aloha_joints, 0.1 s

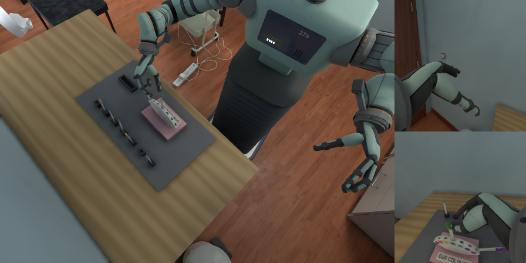R joints 8 50 13 130 82 -78 87, 453 -270 204, 23 72 -66, 95 -31 -1, 11, tips 12 23 104, 13 55 105, 5 37 62. L joints -46 122 70 141 57 -80 172, 466 227 394, 72 -43 -54, -66 -67 -35, 81, tips 13 10 103, 18 -89 104, 3 -89 105. Torso joints 240. Base. Camera 736 29 829, -36 -16 -92, -55 83 8
[-0.800, 2.121, 1.228, 2.460, 0.995, -1.396, 3.008, 1.00, 0.013, 0.010, 0.103, 0.018, -0.089, 0.104, 0.003, -0.089, 0.105, 0.145, 0.865, 0.229, 2.272, 1.439, -1.360, 1.514, 0.13, 0.012, 0.023, 0.104, 0.013, 0.055, 0.105, 0.005, 0.037, 0.062, 0.240, 0.000, 0.000, 0.000]

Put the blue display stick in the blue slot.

[-0.804, 2.124, 1.225, 2.458, 0.990, -1.395, 3.011, 1.00, 0.013, 0.010, 0.103, 0.018, -0.089, 0.104, 0.003, -0.089, 0.105, 0.216, 0.934, 0.253, 2.131, 1.554, -1.380, 1.395, 0.13, 0.012, 0.023, 0.104, 0.013, 0.055, 0.105, 0.005, 0.037, 0.062, 0.241, 0.000, 0.000, 0.000]
